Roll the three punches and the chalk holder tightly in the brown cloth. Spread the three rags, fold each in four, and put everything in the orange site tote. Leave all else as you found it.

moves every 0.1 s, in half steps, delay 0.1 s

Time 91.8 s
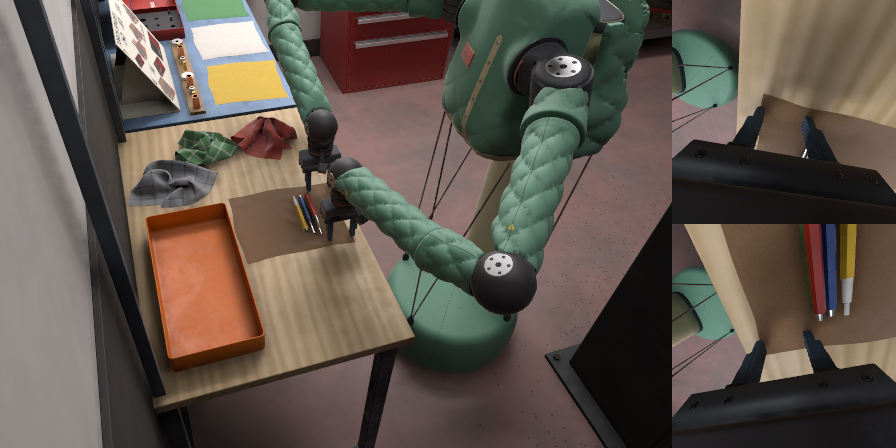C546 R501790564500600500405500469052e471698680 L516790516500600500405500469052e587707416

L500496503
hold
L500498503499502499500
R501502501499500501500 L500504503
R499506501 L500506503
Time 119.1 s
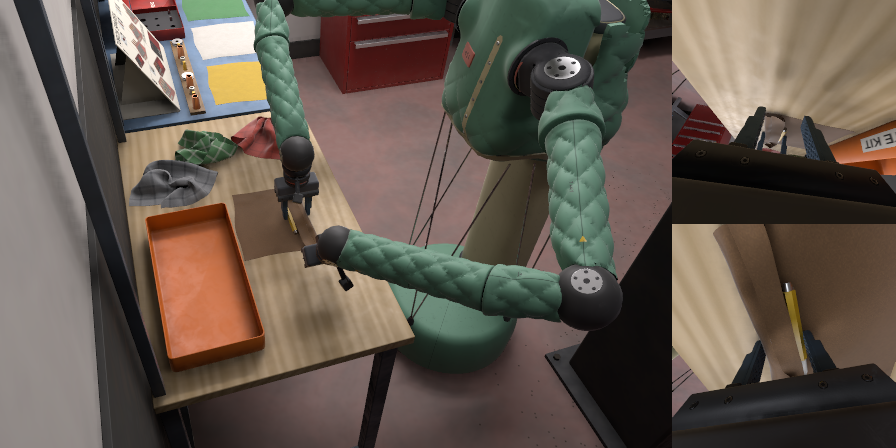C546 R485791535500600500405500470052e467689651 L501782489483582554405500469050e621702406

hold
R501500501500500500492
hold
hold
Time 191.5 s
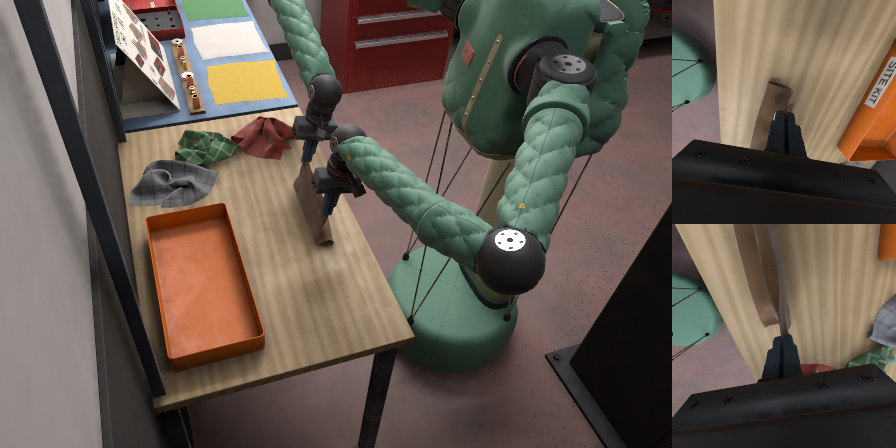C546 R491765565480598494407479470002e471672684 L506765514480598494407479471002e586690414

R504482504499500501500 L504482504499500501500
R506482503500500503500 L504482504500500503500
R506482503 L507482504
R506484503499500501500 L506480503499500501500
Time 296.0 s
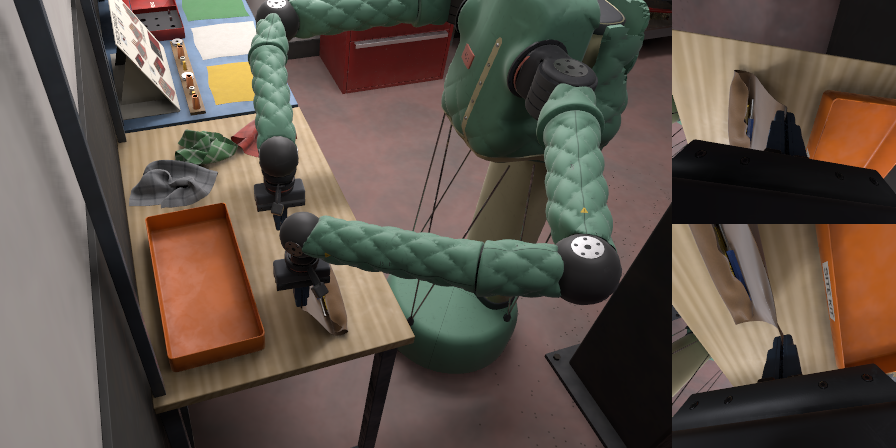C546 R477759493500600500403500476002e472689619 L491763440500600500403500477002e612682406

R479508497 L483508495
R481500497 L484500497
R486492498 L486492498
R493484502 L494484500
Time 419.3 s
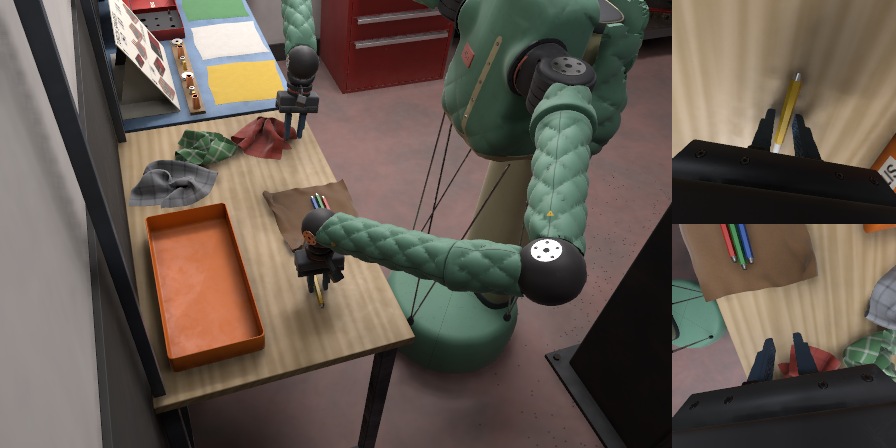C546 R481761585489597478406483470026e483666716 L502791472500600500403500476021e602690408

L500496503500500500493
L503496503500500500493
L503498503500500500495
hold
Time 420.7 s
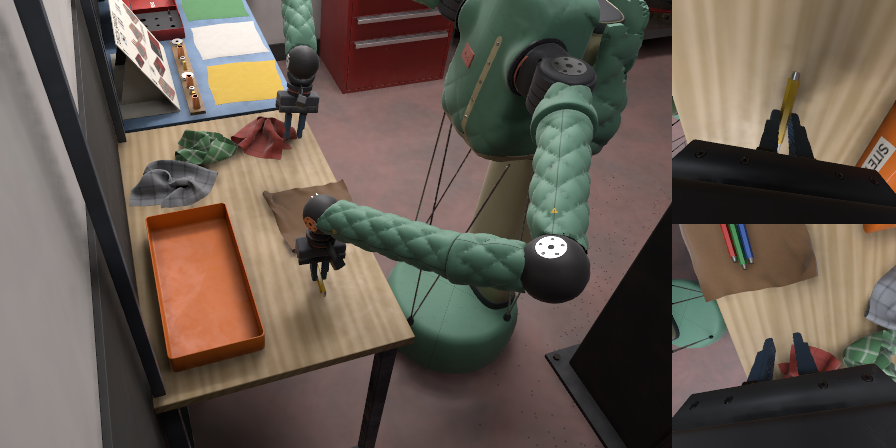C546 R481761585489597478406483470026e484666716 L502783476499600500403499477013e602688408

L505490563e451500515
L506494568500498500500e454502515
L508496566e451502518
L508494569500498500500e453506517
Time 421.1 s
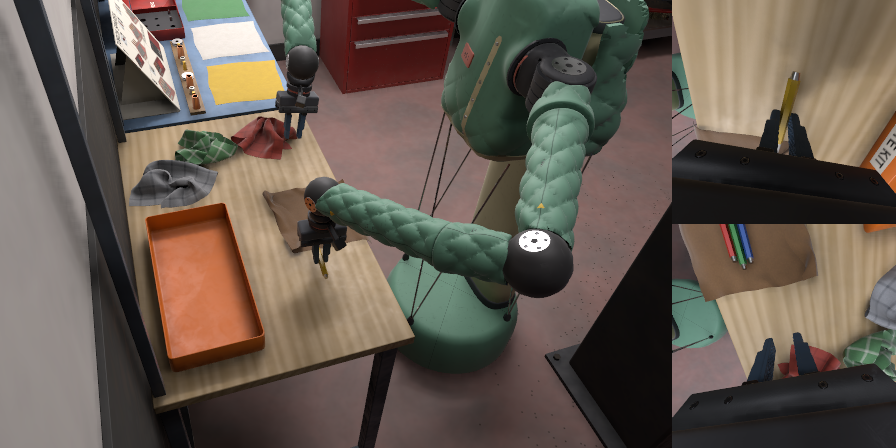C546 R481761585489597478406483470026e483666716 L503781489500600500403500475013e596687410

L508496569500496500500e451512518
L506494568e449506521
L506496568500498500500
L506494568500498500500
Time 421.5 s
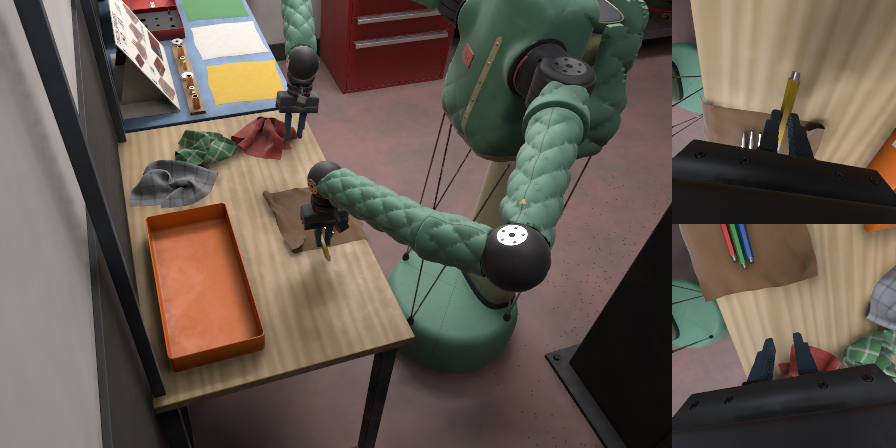C546 R481761585489597478406483470026e484666716 L504781502500600500404500474013e587687414

L508496569
L508496566500498500500
L508496566
L509496565500498500500e446506530
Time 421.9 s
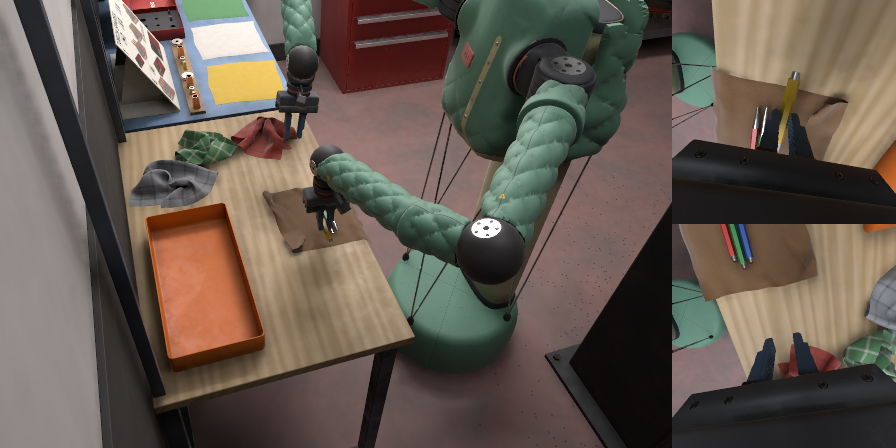C546 R481761585489597478406483470026e483666716 L505781516500600499404500472013e577689418

L508496566500496500500e445504531
L506500565e444510536
L506506562e449516532
L504516552e455524532
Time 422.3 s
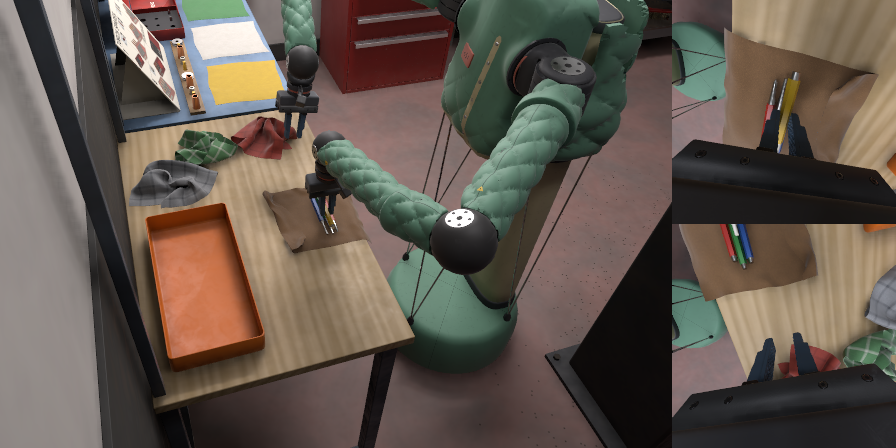C546 R481761585489597478406483470026e484666716 L506781530500600499405500470013e567690424

L504524544501498501500e463522526
L503522527e475518518
L502514515e485518514
L502504507e492514509
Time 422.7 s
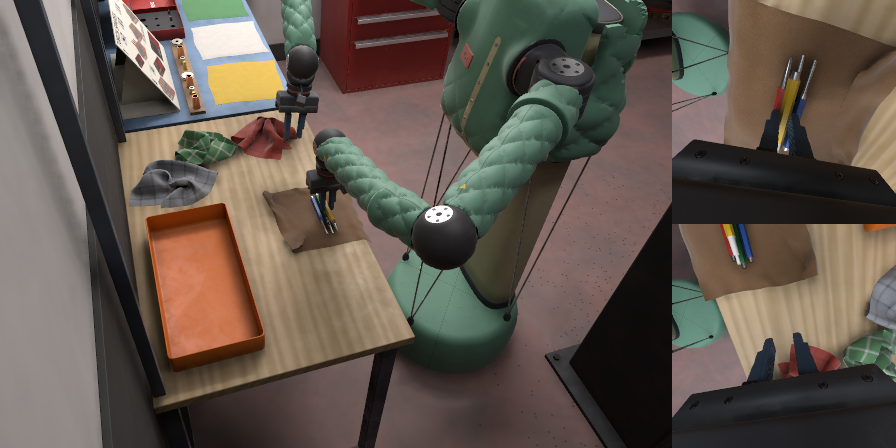C546 R481762585489597478406483470026e484666716 L506786538500600500405500469013e560693429

Le495508506
hold
hold
hold
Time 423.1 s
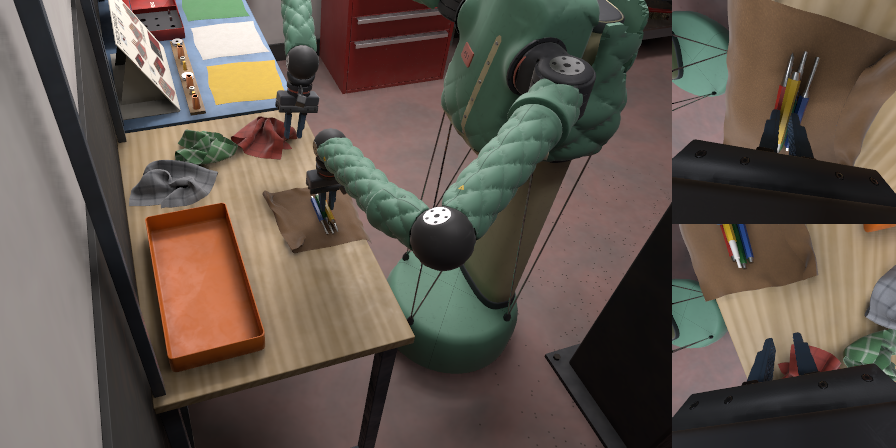C546 R481761585489597478406483470026e484666716 L506786538499600500405499470013e559695430

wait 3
L503498497
hold
L504498498
hold
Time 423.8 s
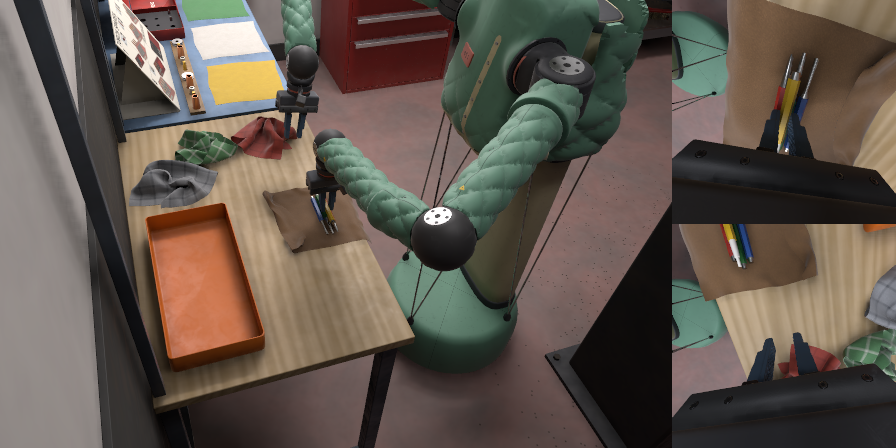C546 R481761585489597478406483470026e484666716 L506786538499600500405499469013e560694430

hold
L503500500
L503502500
L503502500
L503502500
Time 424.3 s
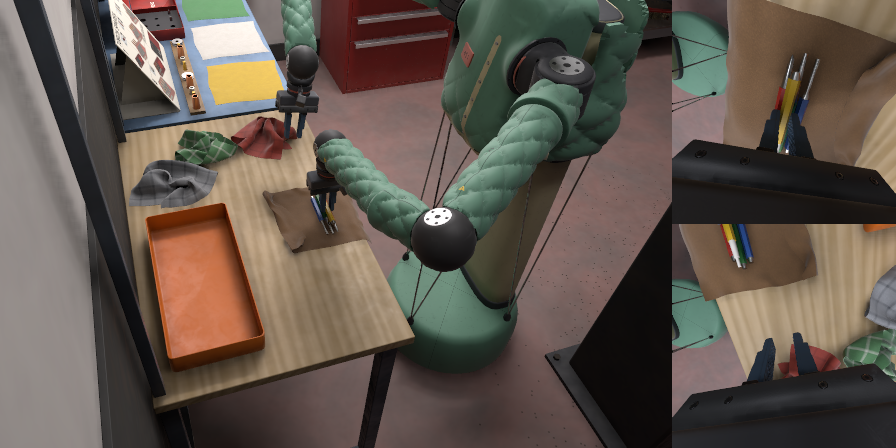C546 R481761585489597478406483470026e484666716 L507787538500600500405500470013e560695430

L503502500
L503502500499500499500
hold
hold
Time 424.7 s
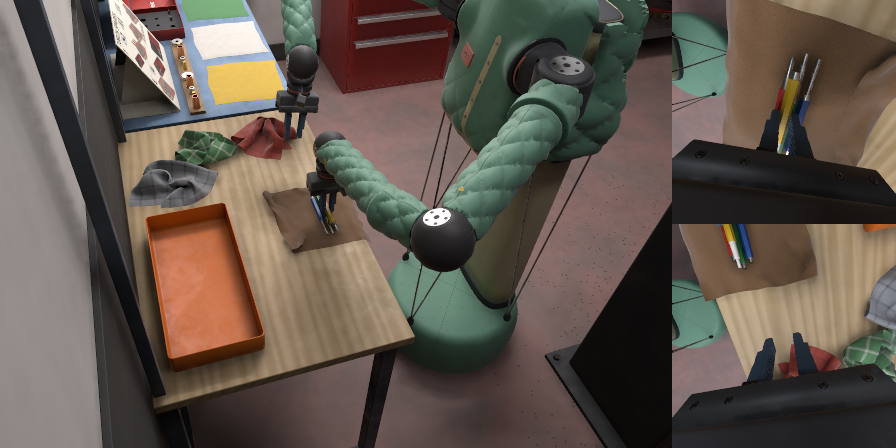C546 R481761585489597478406483470026e484666716 L507788538500600499405500470013e559695430

hold
L503498500
L503498500500500500510
L503498500500500500507
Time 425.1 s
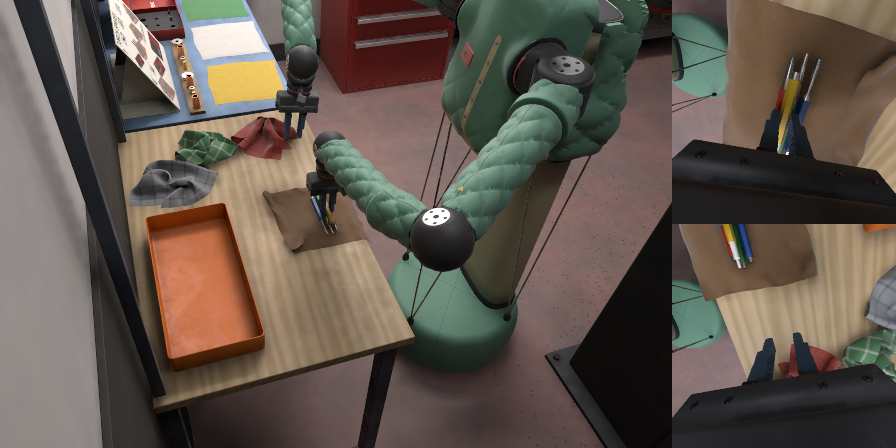C546 R481761585489597478406483470026e484666716 L507788538500600499405500470013e559695430

hold
hold
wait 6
L503494500
L503486500
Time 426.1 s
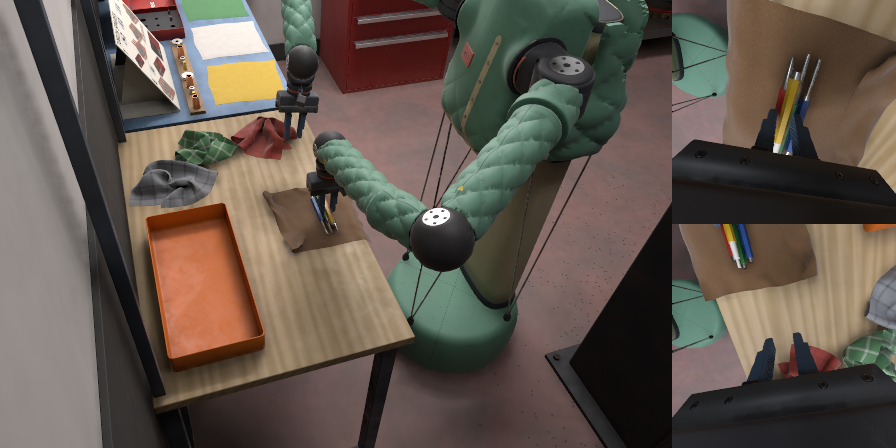C546 R481761585489597478406483470026e484666716 L507788538500600499405500470020e559695430

L503480500501500501500
L503478500
L503480500
L501484501
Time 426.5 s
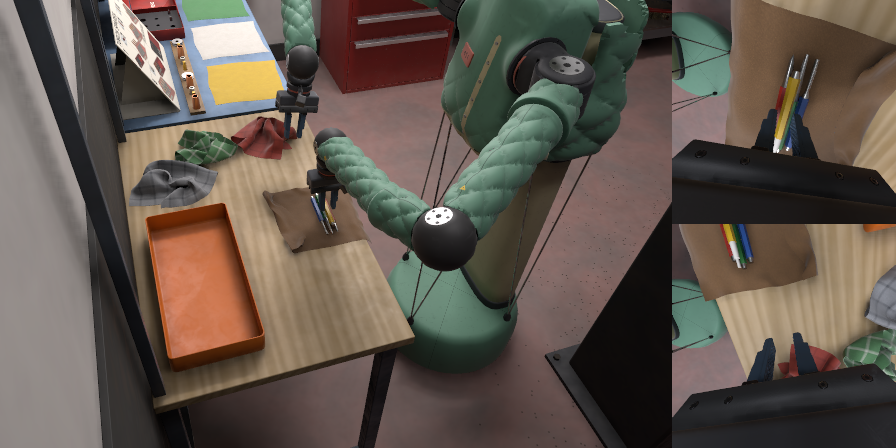C546 R481761585489597478406483470026e484666716 L507785538500600500405500469020e560694429

L500490500
hold
hold
hold
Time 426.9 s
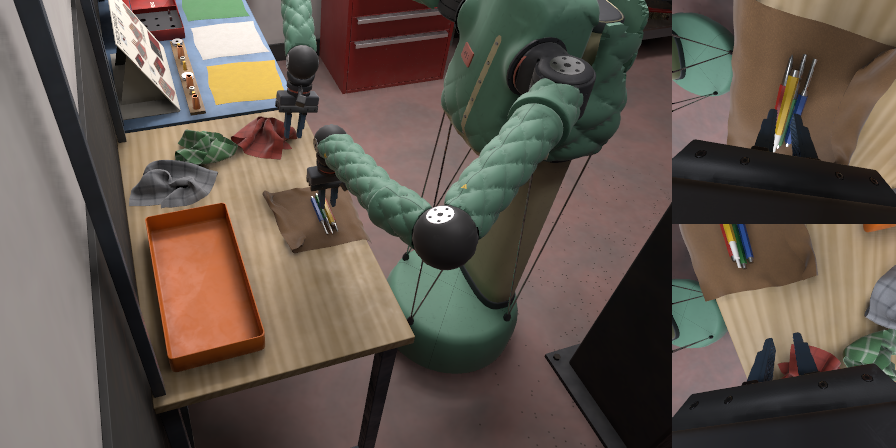C546 R481762585489597478406483470026e484666716 L507783538500600500405500470020e560693429

R506498500501500501516 L505494497501500501522
R511500499500500503500 L507492493503502503500
R518504500500500506500 L509488484503502505500
R524506500500502506500 L512486478502500507500
R527508500502502507500 L514486475502500510500e531494480
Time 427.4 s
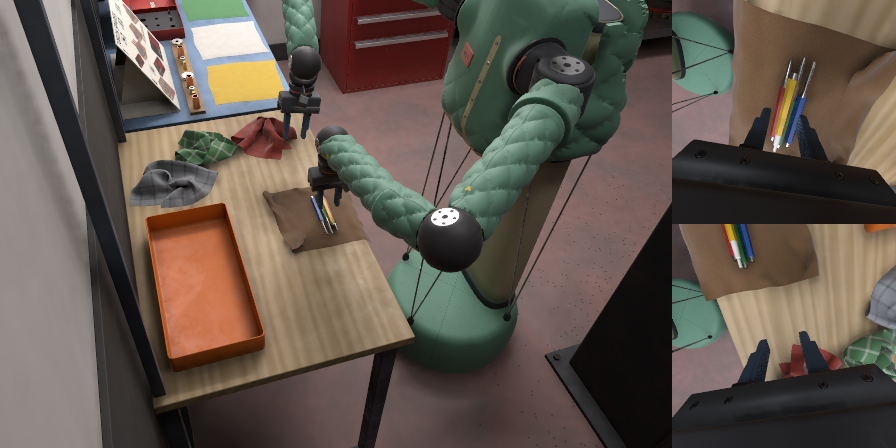C546 R482762585487597478406481470042e483666715 L508782536498600501404499470042e563693427

R527510500500500508500 L516486474503500511500e540494474
R528510498502500510500 L517488472503500511500e541496475
R527510500502502510500 L518490474503502511500
R525508499500502508500 L517488475503502511500
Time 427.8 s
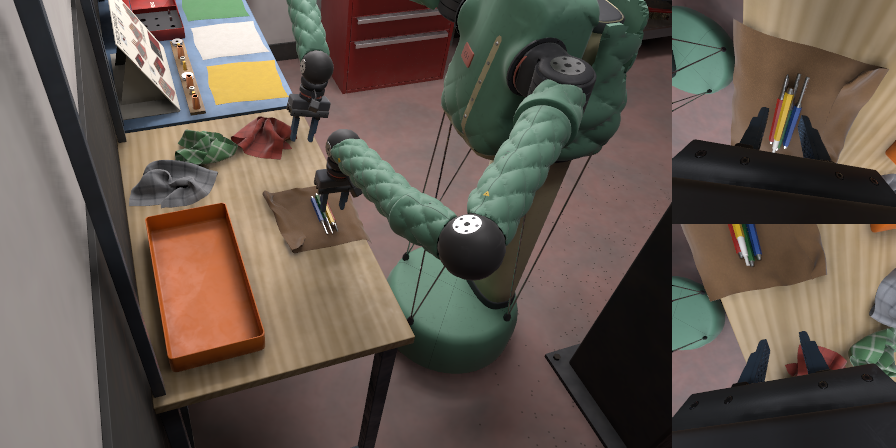C546 R488765585482596479407476471042e482668713 L510779531491600503405492470042e572691421

R525512499502500507500 L519490476503500511500
R525512499502500507500 L519490476502500510500
R525510499500500508500 L517492478502500510500
R524510500502502510500e487510475 L517494478503500511500
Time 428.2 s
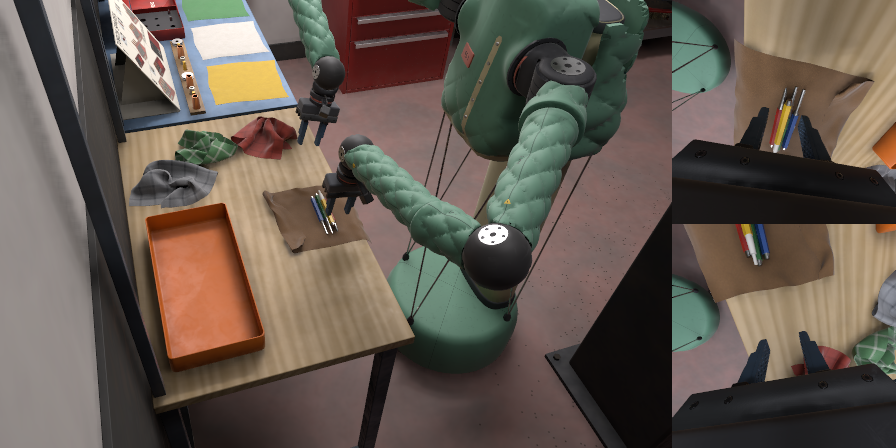C546 R493767585476595480409471471042e480670710 L514778526483598506406485471042e582691416

R524512500502502510500e486506474 L520494478503502511500
R523512499500500508500 L519494479503502511500
R523510499500500508500 L519494479502500513500
R521510500502502510500 L520496481502502513500
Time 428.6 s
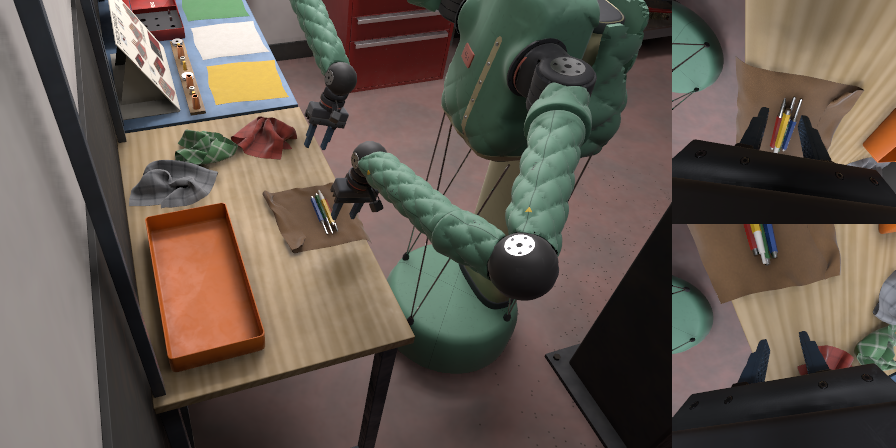C546 R497770584470593481411465472042e478672706 L517777521475597508407479471042e593692412

R520510499501502511500 L520496481504504514500
R520512499498502511500 L522498482505504515500
R521512497498502511500 L523500480505504518500
R521510497499500513500 L526500480504504520500
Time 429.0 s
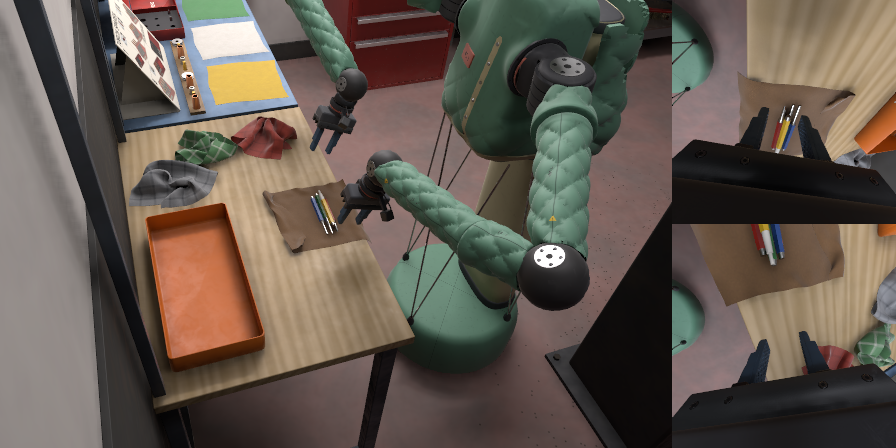C546 R501773584462591482413459473042e476676701 L521776516466593511409470472042e605693408

R521510497498500514500 L527500479504506520500
R521512497498502514500e487522467 L529502480504506520500
R518510498498502514500 L527504482505504518500
R518510498499502513500 L527506482505504518500
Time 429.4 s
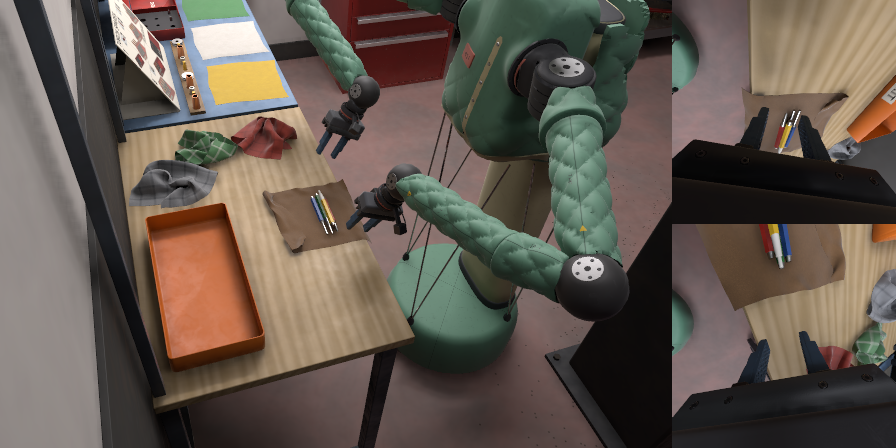C546 R505775583454587481417450474042e474681694 L526777512454587516413459474042e622695404

R518512498499502513500 L527506484504506520500
R515512498498502514500 L528506487504506520500
R514512496496500513500 L523508489505506518500
R513512498496500513500 L521510492505506518500
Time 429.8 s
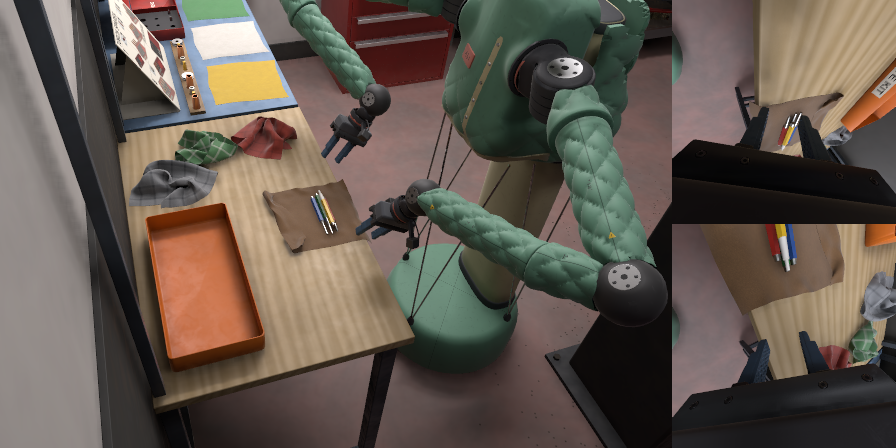C546 R509778581445582481422442475042e471686687 L532779508443580520418448476042e638696403

R510512498498502514500 L515510495504504520500
R508516500498502514500 L513510498504504520500
R504516498498502511500e497524470 L507512501502504518500
R504520498498500511500e497522470 L506518503499502516500
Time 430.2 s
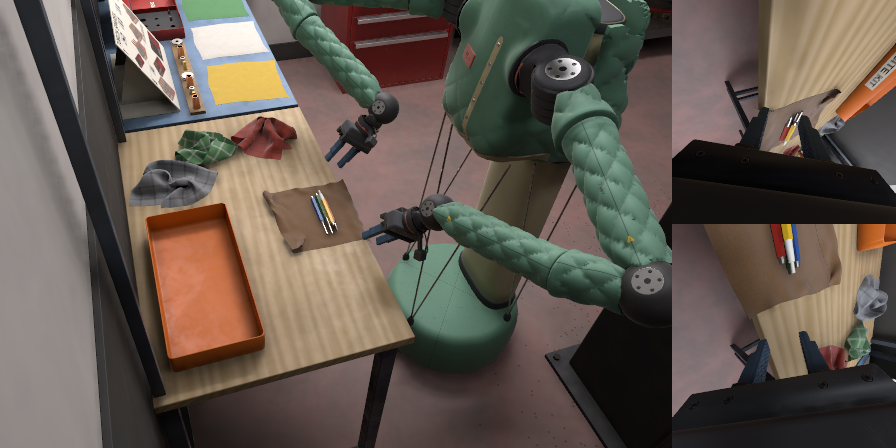C546 R510781581438576480428435477042e470692681 L535781506434571525425438477042e649698404

R504522498496500513500e494514465 L504524504495500514500
R504526501495500512500e487466421 L503530505495500514500
R506526500495500512500 L503532505495500514500
R503520497498500511500e490400341 L503528503496500513500
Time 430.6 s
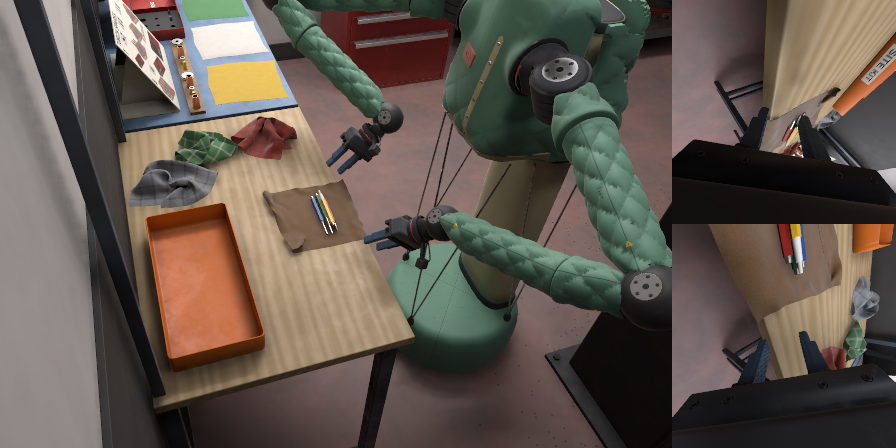C546 R511786580432570478434428479042e469693671 L536787506427563524432430479042e650701404

R503516497498500509500e500396336 L500520506496500513500
R501506487499500507500e505432381 L496512513498500509500e473516500
R507506480e505486437 L493508526
R509502475e502502464 L489500533
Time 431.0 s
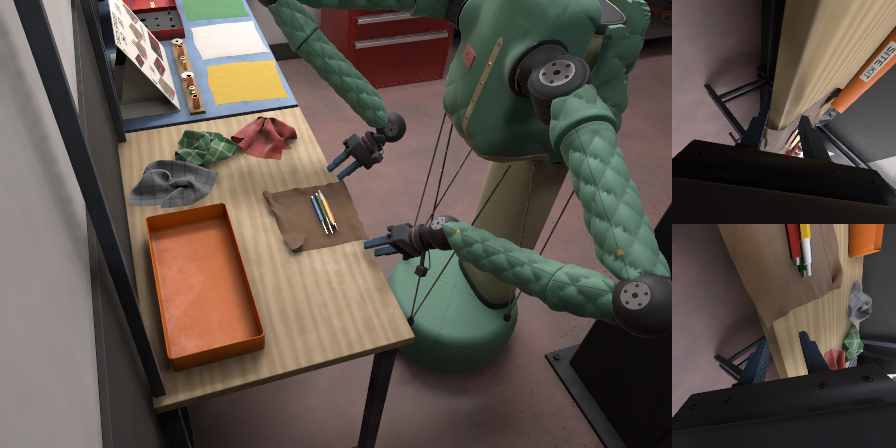C546 R511790578427564476439423480042e468677643 L536792507422558523438424480042e648706405

R507500474 L489500536
R508498473 L492498530
R510496474 L493494526
R510496480 L495496520
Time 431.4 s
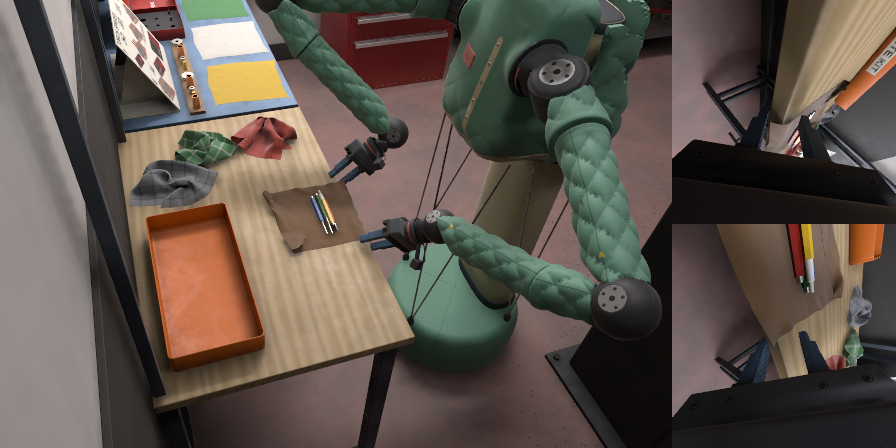C546 R513791572427564477439423480042e469678636 L533793513422558523438424481042e640710405

R507496490 L497496516
hold
R501498501
L502498504
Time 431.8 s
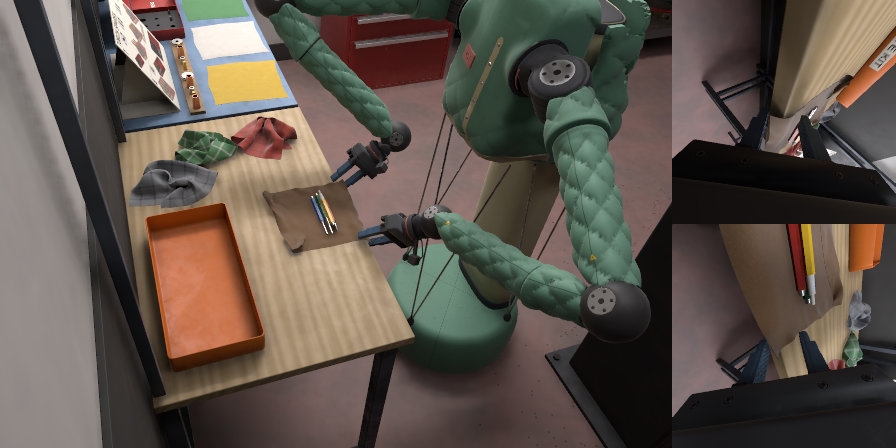C546 R514790569427564477439423480042e469679633 L532792516421557523438424481042e637712406

hold
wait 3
L500498503
R500498503
hold
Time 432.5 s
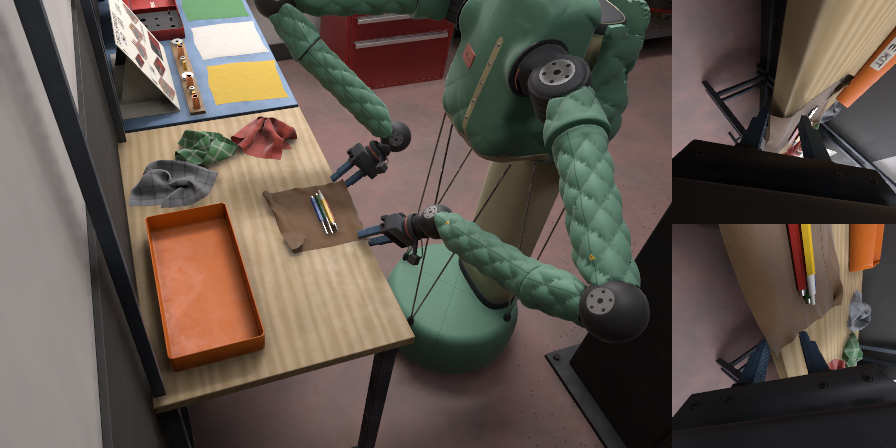C546 R514791569427564476439423480042e469679633 L532792516422558523438424481042e637712406

L502496504
hold
hold
R501494501 L501496501
R500492503 L501492501
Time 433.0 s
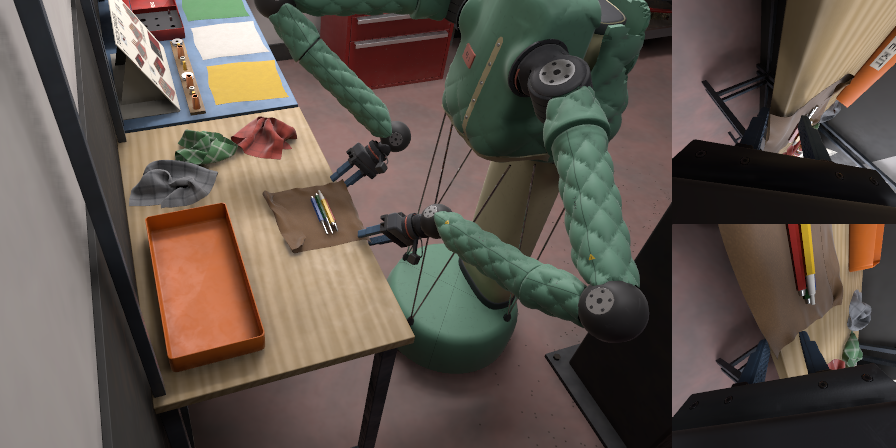C546 R514791569427564476439423480042e469679634 L532792517422558523438424481042e636712406

R500490503 L500486503
R502488504 L500484503
R502486504500502500500 L500484503
R500486503 L500482503499498501500
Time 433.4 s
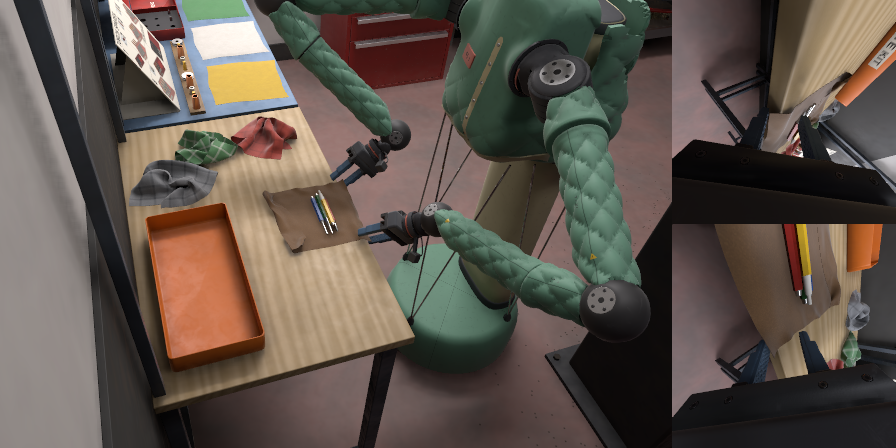C546 R514789569427564477439423480042e469678634 L532790517422558523438424480042e637711406

R500488503 L500480503
R500488503 L500480503
R501488501 L500480503
R501488501 L500482503
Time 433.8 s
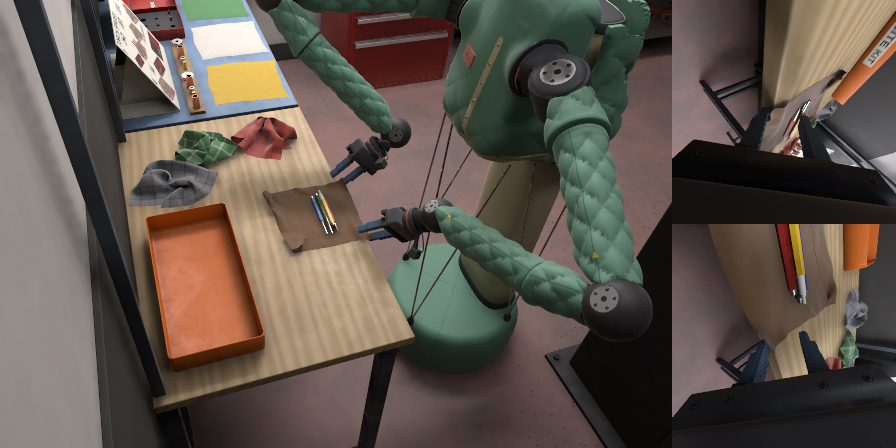C546 R513787569427564477439423481042e469676635 L532787517421557522439423480042e637710406

R499490501 L499488501
R494492500 L496492502
R491494498e499486504 L490494502
R490496499e501488501 L489494501
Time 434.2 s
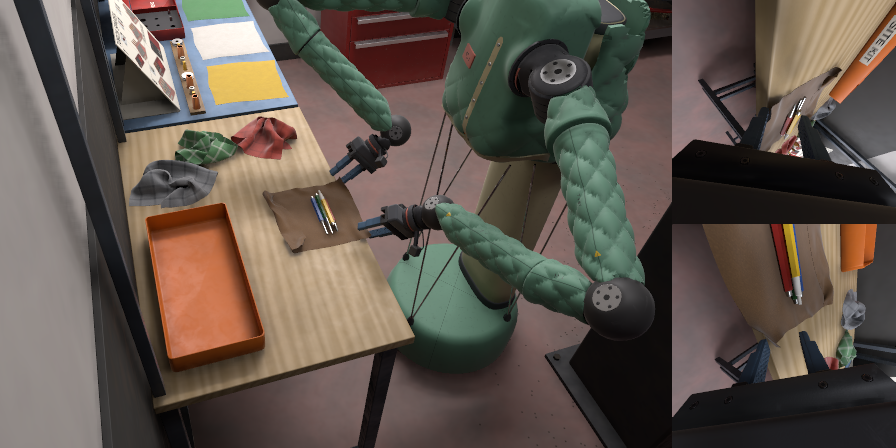C546 R513785569427564477439423481042e469675636 L531785517421557522439423480042e637709405

R493498499e499488501 L489496501
R497498500
hold
hold
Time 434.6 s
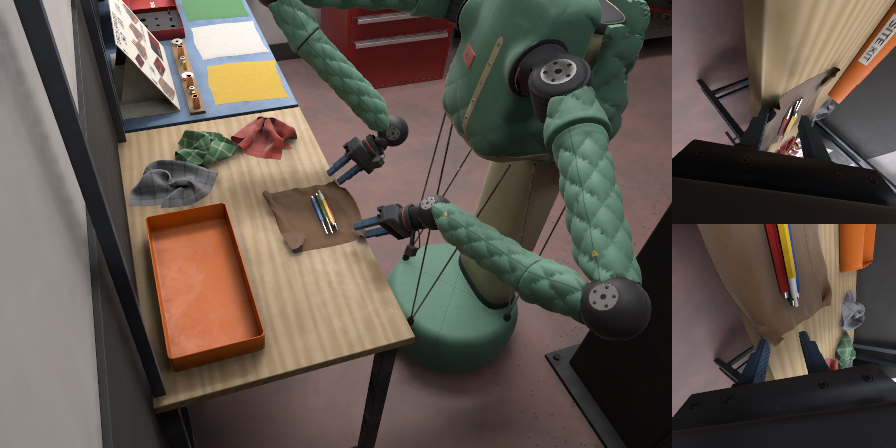C546 R511785568427564477439423481042e469673636 L529784516421557522439423480042e636709405

hold
hold
R500498503
hold
R502498504 L500496503
R502498504
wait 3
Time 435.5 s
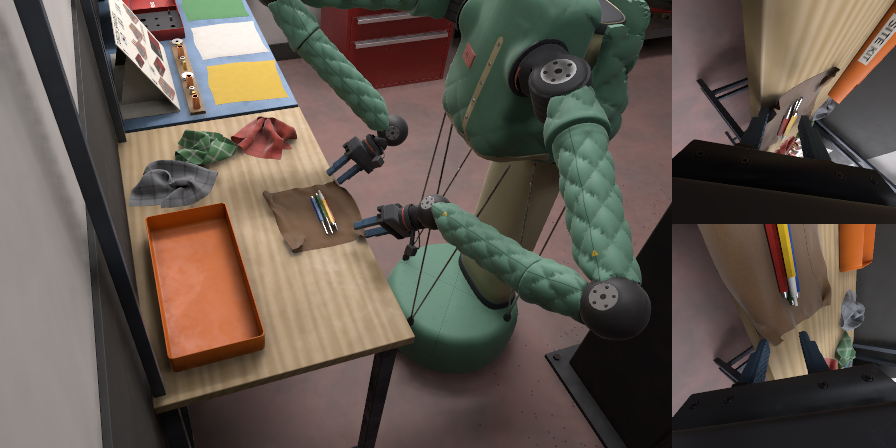C546 R511785569427564477439423481042e469673636 L529784516421557522439423480042e636709405

R501500501500500497500 L501498501500500497500
R501500501501500493500 L501500501500498492500
R500500500504500487500 L500500503498496485500
R499500501505500483500 L499502504496494480500
R499502501506500478500 L497504503496490478500
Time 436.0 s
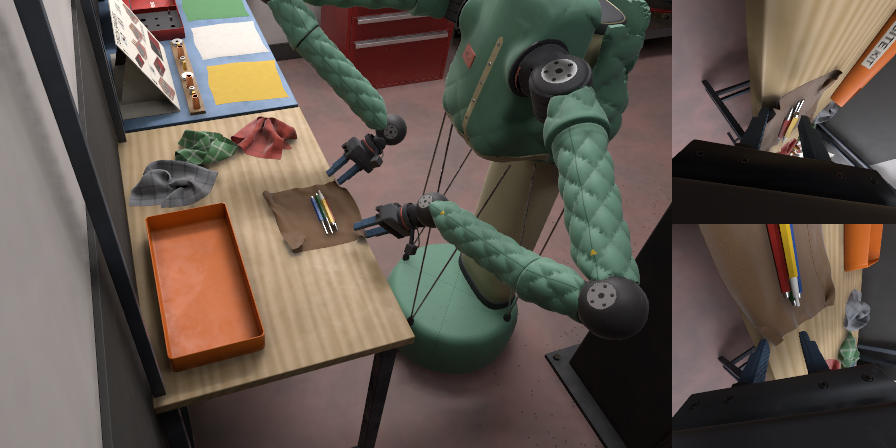C546 R511785568430568478435427480042e469672639 L529785516424562521435427480042e634708405

R500502500507498477500 L499504501496490475500e446484503
R500502500507498477500e498496550 L499504501496490472500
R500502500507500477500e495518565 L499502501496490472500
R499504501506500476500 L499504504496492472500
